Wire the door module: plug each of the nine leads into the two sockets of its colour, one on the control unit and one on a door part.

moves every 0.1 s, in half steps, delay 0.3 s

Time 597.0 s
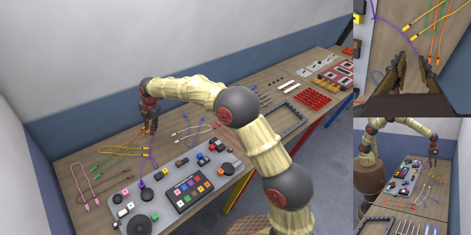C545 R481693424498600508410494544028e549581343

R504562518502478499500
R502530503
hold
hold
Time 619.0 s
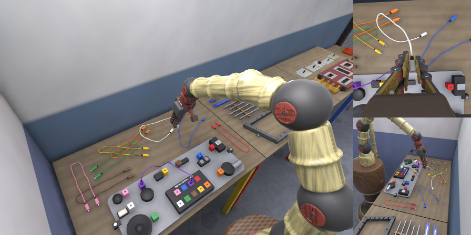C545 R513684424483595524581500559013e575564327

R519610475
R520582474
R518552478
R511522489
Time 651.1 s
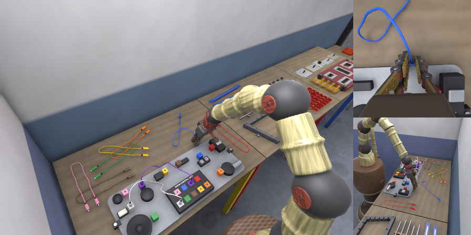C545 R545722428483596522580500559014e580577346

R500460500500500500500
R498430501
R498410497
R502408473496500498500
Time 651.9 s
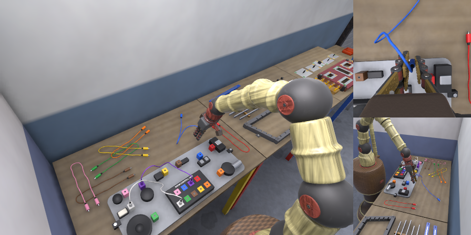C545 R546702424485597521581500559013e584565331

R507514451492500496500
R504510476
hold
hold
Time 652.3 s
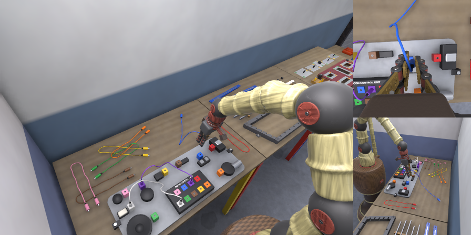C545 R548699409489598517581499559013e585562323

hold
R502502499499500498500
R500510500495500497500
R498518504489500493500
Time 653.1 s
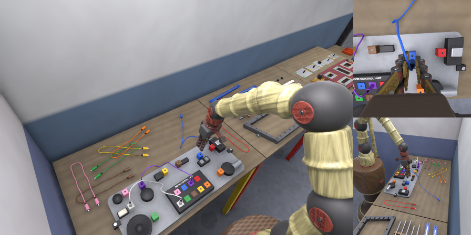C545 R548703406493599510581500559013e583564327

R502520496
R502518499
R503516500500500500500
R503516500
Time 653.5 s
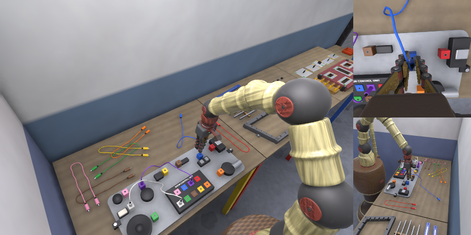C545 R547709407497600502581501559013e579568334

R502514499
R503516498
R503522498
R503524498
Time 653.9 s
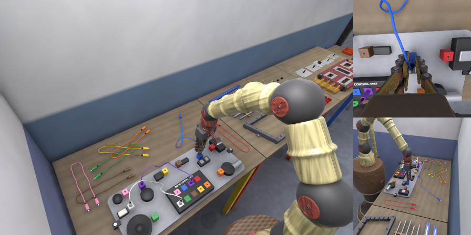C545 R547713407497600502581501559013e578570337

R503522498
hold
hold
R502508499
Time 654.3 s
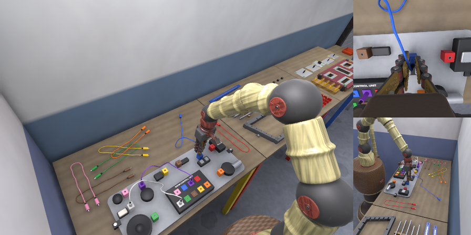C545 R547715407497600502581501559013e578571338

R500500500501500502510
R500498500
hold
hold
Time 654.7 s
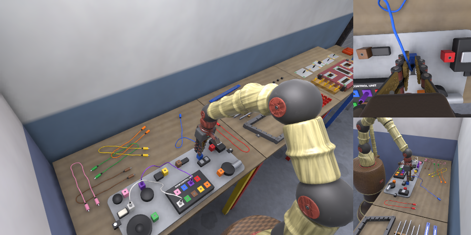C545 R547715407498600502581501559012e578571338

hold
hold
R505494496
R510496487504500502500
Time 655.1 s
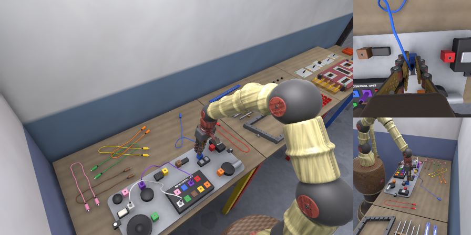C545 R547715408497600502581501559015e578571338

R517496479509500505500
R523490467517500512500
R528478461521500517500
R528446465520500515500
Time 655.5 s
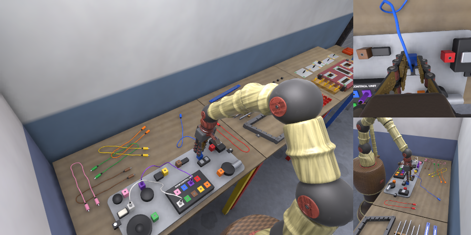C545 R547715407497600504581501559023e579570336

R520414480516498510505
R504398505510484503500
R491400530505466493500
R477426564505440483500
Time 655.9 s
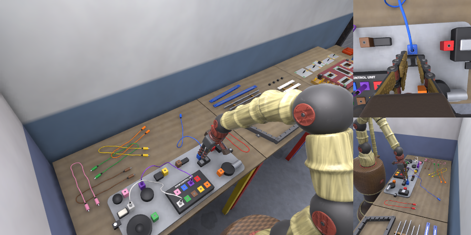C545 R552710400486598517581501559023e586563322

R468456589507420477500
R465478601506408475500
R463486602506406475500
R464488600507406479500
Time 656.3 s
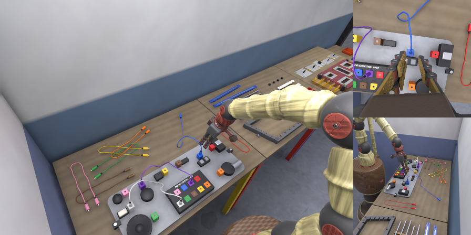C545 R551690405485597520563494577028e590559314

R462492598507404479500
R464496600505404481500
R462500601505404481500
R465508601505404483500
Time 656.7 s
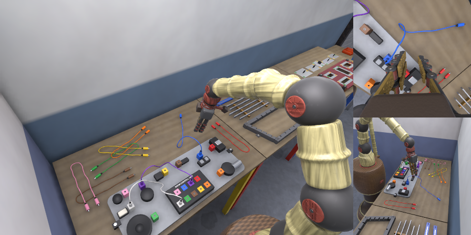C545 R542687428490598515497485599028e582565333

R464518600503404485500
R465536598502406486500
R466556593500410487500
R472580578500424490500
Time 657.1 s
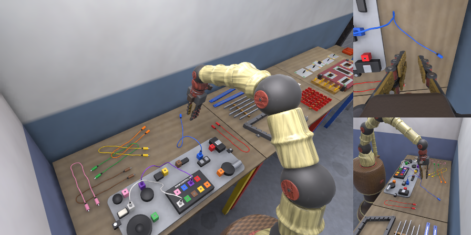C545 R533688450495599511430489571028e573577352

R478592560501442492500
R489580534502464496500
R495556517503482500500
R500526503
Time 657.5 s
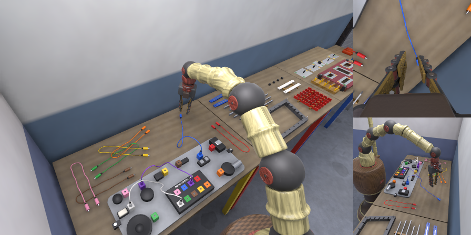C545 R525700470499600507401498513028e565599371

R503506498
hold
R502496499500500500500
R502498499
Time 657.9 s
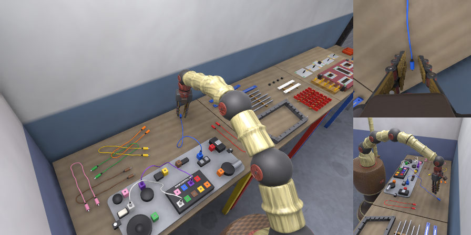C545 R523714475500600507400500495028e562610378

hold
R503498500
R504502505
R503512513
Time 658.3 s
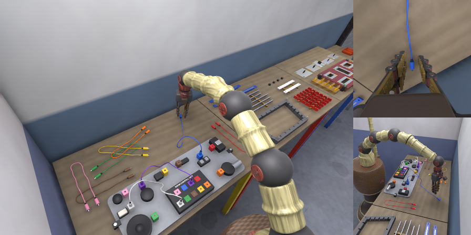C545 R523714475500600507400500495028e562610378

R501526524
R502536532
R502536532
R503532526503500500500
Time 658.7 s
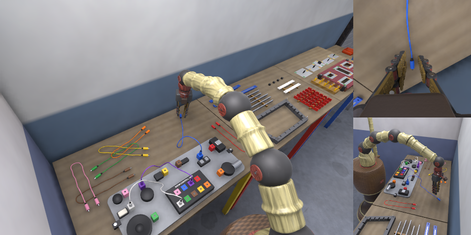C545 R523715477499600507400500495028e562612379

R503528513
R502522503
R502514499
R502508499
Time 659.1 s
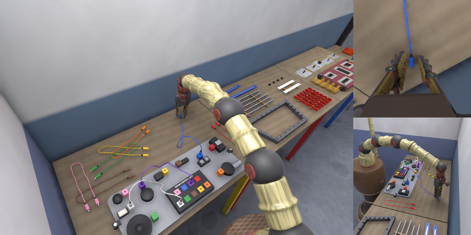C545 R523724484500600507400500495028e561624384

hold
hold
R502500496500500500484
hold
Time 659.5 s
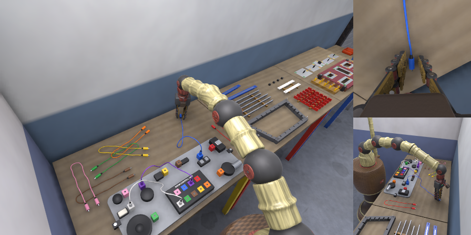C545 R523728485500600508400500495028e561627385

hold
hold
hold
hold
hold
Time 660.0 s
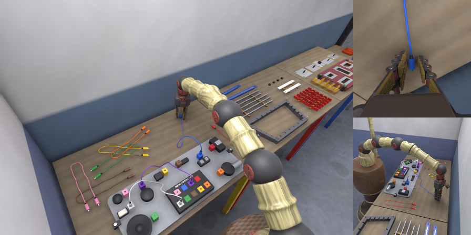C545 R523728485500600508400500495024e561627385

hold
R503482498
R503460495501502502500
R505422491501510502500
R508394484502518503500
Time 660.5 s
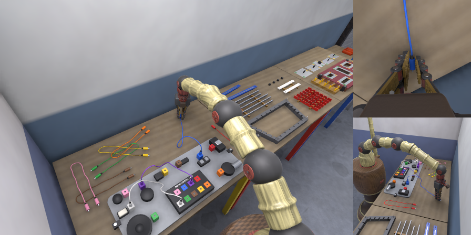C545 R523728485500600508400500495013e561627385

R512380473502534506500
R516382462502552509500
R519398450501570512500
R522418440501584514500
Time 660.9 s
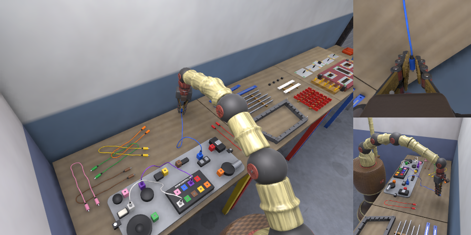C545 R524712483499600509400498506013e562616382

R523442436500590516500
R525462435498592517500
R525482435498592520500
R525490435496592521500
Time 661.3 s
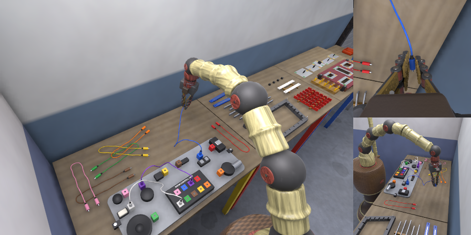C545 R527692472495599513419489557013e568595369

R525498435496592521500
R523504436494592522500
R525518435493592523500
R523534436493592523500
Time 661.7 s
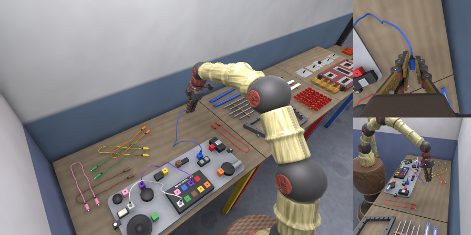C545 R533688458491598516476482595013e574581356

R523558439493588523500
R521578443492580522500
R518596455492564519500
R514604469494546515500
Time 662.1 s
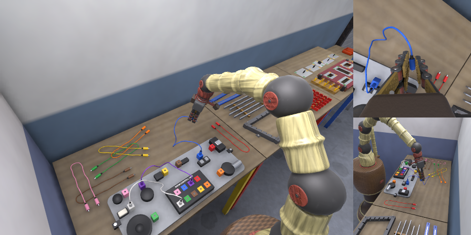C545 R537694444486597521545487588013e578573345

R508588481496526508500
R505558491500510503500
R503524495
R502504496500500500500
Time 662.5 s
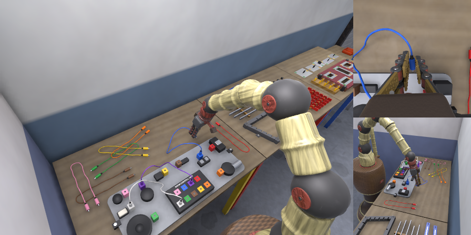C545 R541718435484596522580500560013e578578348

hold
hold
R503502498
R506508495
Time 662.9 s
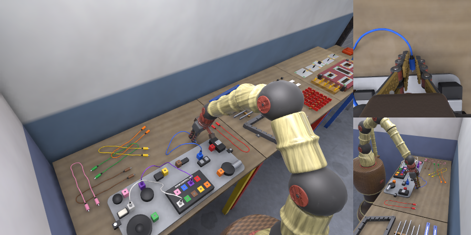C545 R541721435484596523581500559013e578579349

R508514491
R509516488
R510512487
R510502487
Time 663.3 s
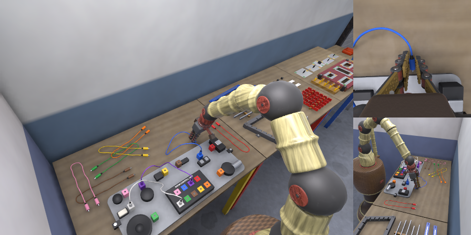C545 R542723434484596523580500559013e578580349

R510492487
R510486487
R510486484
R512488483
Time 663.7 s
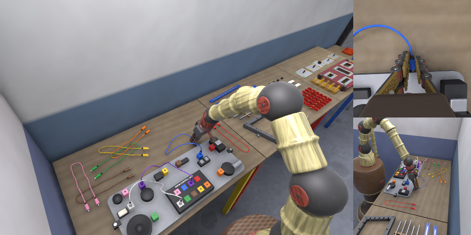C545 R543725432484596523580499559013e578580349

R513490485
R513492485
R510496487
R508494491498500501493
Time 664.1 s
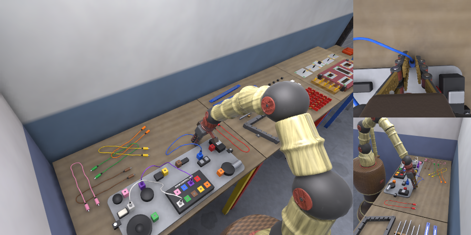C545 R545723429484596523580499559014e580578346

R503478495
R500456500
R497424502
R495400497499502498500
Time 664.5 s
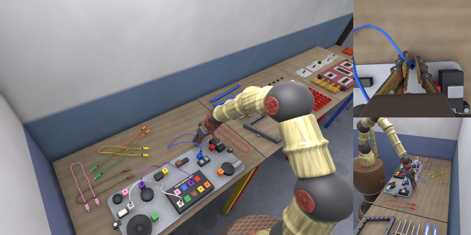C545 R547722427483596522580500559014e581577345

R492390476
R489394453499504498500
R485410425497506500500
R482428405494506499500
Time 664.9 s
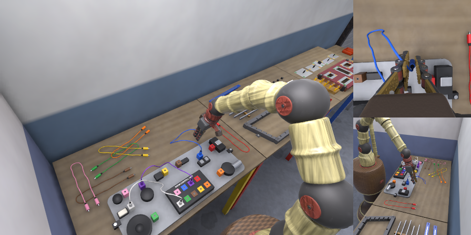C545 R545702426484596522581500559013e583568333

R476450392494508499500
R476468384493508498500
R475486377493508498500
R473494379494508499500
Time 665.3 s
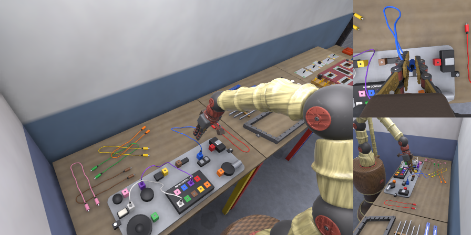C545 R542687410485596522583500555012e586560318

R475502377494508499500
R475508377493508498500
R475520380493510498500
R475534387494508499500
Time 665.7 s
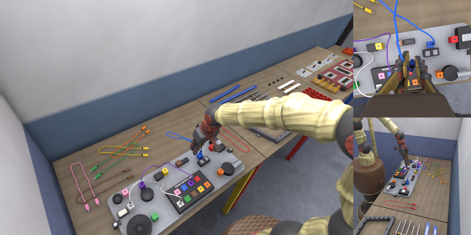C545 R536685384489597520587500550012e591556301

R478550408494506499500
R483560432494506499500e474506518
R482552476e461506531
R481536512e460508536
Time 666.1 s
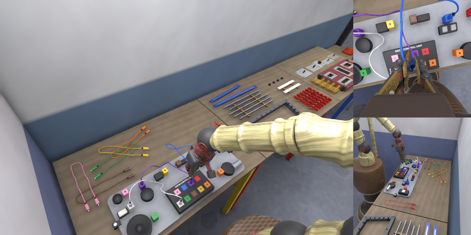C545 R531692357493598518590499543012e594556291

R484518525e468508530
R492504522e480504520
R499498511e490502510
Re497502505
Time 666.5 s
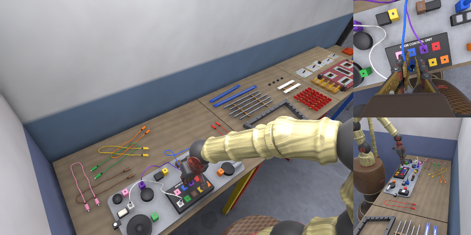C545 R527701356493598516591499542012e588557296

R502496499501500502500
hold
hold
R500502500496500498500
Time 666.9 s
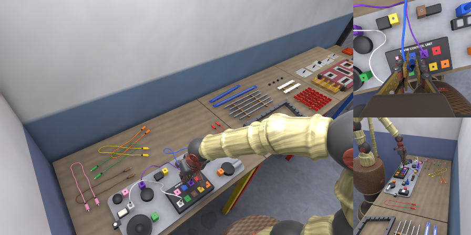C545 R526701359493598516591500542012e586558299

R501506502492500496500
R498512504488500494500
R498520504485500494500
R499522506485500494500
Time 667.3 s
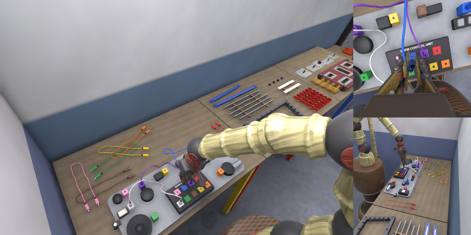C545 R525702359493599515591500542012e585558299

R502522503486500495500
R503522500490500497500
R502522499496500498500
R502520499
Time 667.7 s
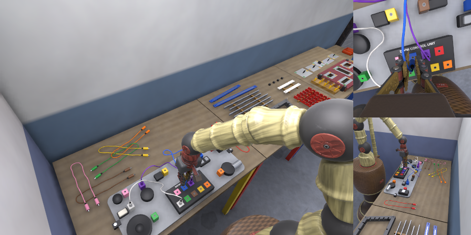C545 R525706360498600504591500542012e579560307

R502516499
R503516498
R503514498
R503518498
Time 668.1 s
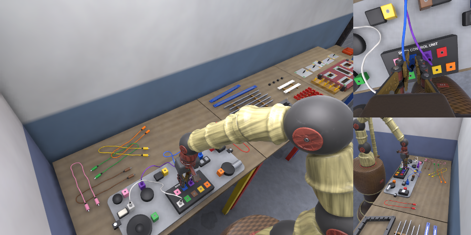C545 R525712360500600500591500542012e574562312

R503526498
R502526496
R502516496
hold
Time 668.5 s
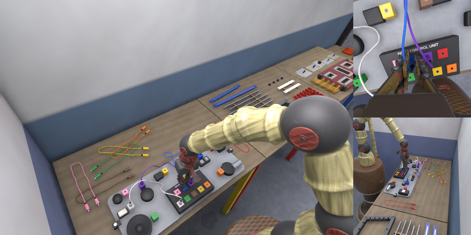C545 R525714360500600501591500542013e573563313

R502516496
hold
hold
hold
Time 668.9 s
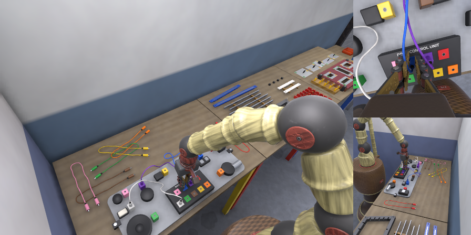C545 R525715360500600501591500542012e572564314

hold
hold
hold
hold
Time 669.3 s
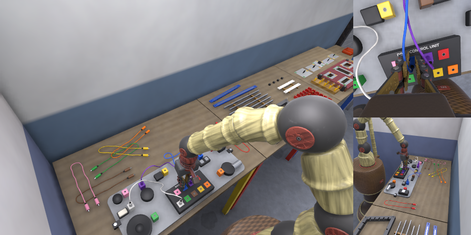C545 R525715360500600501591500542012e572564314

hold
R502506499
R500498500501500502510
hold
R501496502
hold
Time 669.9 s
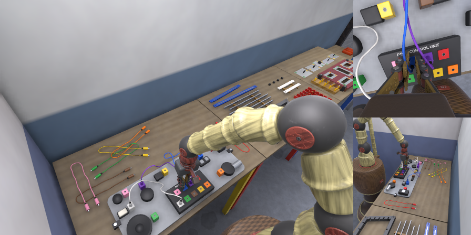C545 R525715360500600500591500542012e572564314

hold
hold
hold
hold
